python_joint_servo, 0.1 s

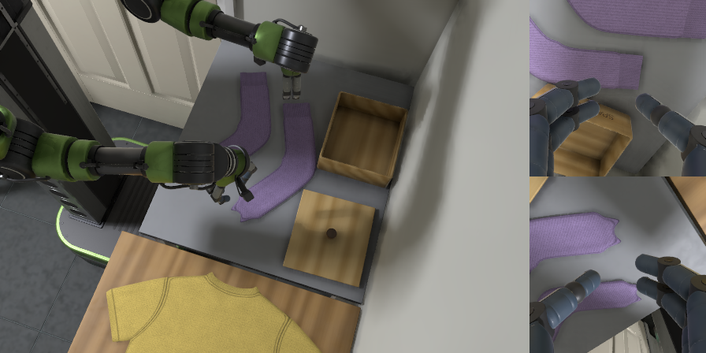R joints -13 -3 104 27 -70 136, 477 -82 177, 0 0 -100, -58 -81 0, 32, tips 0 -24 145, 12 24 147, -12 24 147. L joints -9 12 86 -38 -114 -70, 516 219 176, 2 -1 -100, -36 93 -1, 31, tips 0 25 145, 12 -24 147, -12 -24 147. Torso joints 812. Base. Camera 671 -452 1225, -12 37 -92, 95 32 1
right.servo_j([-0.223, -0.055, 1.808, 0.468, -1.228, 2.375])
right.gripper.move(0.032)
right.move_thumb(0.000, -0.024, 0.145)
right.move_index(0.012, 0.024, 0.147)
right.move_middle(-0.012, 0.024, 0.147)
left.servo_j([-0.152, 0.205, 1.500, -0.655, -1.985, -1.229])
left.gripper.move(0.031)
left.move_thumb(0.000, 0.025, 0.145)
left.move_index(0.012, -0.024, 0.147)
left.move_middle(-0.012, -0.024, 0.147)
torso.move(0.812)
base.move(0.000, 0.000, 0.000)

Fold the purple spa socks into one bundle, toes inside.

right.servo_j([-0.214, -0.060, 1.813, 0.476, -1.230, 2.367])
right.move_thumb(0.000, -0.025, 0.145)
right.move_index(0.012, 0.024, 0.146)
right.move_middle(-0.012, 0.024, 0.146)
left.servo_j([-0.160, 0.203, 1.506, -0.658, -1.992, -1.224])
left.gripper.move(0.032)
left.move_thumb(0.000, 0.025, 0.146)
base.move(0.014, 0.023, 0.022)
